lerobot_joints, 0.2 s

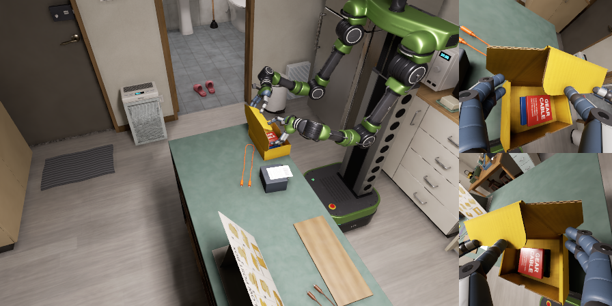R joints 12 15 104 76 -87 82, 646 -146 1020, 60 48 -64, 16 -86 -48, 94, tips 0 -55 146, 12 56 147, -12 56 147. L joints 1 13 106 70 -77 86, 644 61 1020, 61 -46 -64, -15 -86 48, 95, tips 0 55 146, 12 -56 147, -12 -56 147. Torso joints 613. Base. Camera 1232 1171 2064, -22 -69 -69, -95 32 -2
{"right_j1.pos": 11.8, "right_j2.pos": 14.6, "right_j3.pos": 103.8, "right_j4.pos": 76.4, "right_j5.pos": -87.0, "right_j6.pos": 82.3, "right_grip.pos": 74, "right_thumb_x.pos": 0.0, "right_thumb_y.pos": -55.1, "right_thumb_z.pos": 145.5, "right_index_x.pos": 11.5, "right_index_y.pos": 55.6, "right_index_z.pos": 146.7, "right_middle_x.pos": -11.5, "right_middle_y.pos": 55.7, "right_middle_z.pos": 146.8, "left_j1.pos": 0.7, "left_j2.pos": 12.6, "left_j3.pos": 106.5, "left_j4.pos": 69.9, "left_j5.pos": -77.1, "left_j6.pos": 85.9, "left_grip.pos": 75, "left_thumb_x.pos": 0.0, "left_thumb_y.pos": 55.4, "left_thumb_z.pos": 145.5, "left_index_x.pos": 11.5, "left_index_y.pos": -56.5, "left_index_z.pos": 146.8, "left_middle_x.pos": -11.5, "left_middle_y.pos": -56.1, "left_middle_z.pos": 147.0, "t1.pos": 612.7, "forward.pos": 0.0, "left.pos": 0.0, "turn_left.pos": 0.0}

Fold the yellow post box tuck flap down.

{"right_j1.pos": 13.4, "right_j2.pos": 13.0, "right_j3.pos": 107.9, "right_j4.pos": 72.1, "right_j5.pos": -87.6, "right_j6.pos": 74.8, "right_grip.pos": 75, "right_thumb_x.pos": 0.0, "right_thumb_y.pos": -56.1, "right_thumb_z.pos": 145.5, "right_index_x.pos": 11.5, "right_index_y.pos": 55.1, "right_index_z.pos": 146.8, "right_middle_x.pos": -11.5, "right_middle_y.pos": 56.0, "right_middle_z.pos": 146.8, "left_j1.pos": 1.6, "left_j2.pos": 10.6, "left_j3.pos": 111.1, "left_j4.pos": 64.6, "left_j5.pos": -77.8, "left_j6.pos": 79.3, "left_grip.pos": 74, "left_thumb_x.pos": 0.0, "left_thumb_y.pos": 53.5, "left_thumb_z.pos": 145.7, "left_index_x.pos": 11.5, "left_index_y.pos": -56.0, "left_index_z.pos": 146.2, "left_middle_x.pos": -11.5, "left_middle_y.pos": -56.5, "left_middle_z.pos": 147.0, "t1.pos": 612.6, "forward.pos": 0.0, "left.pos": -0.1, "turn_left.pos": 0.0}
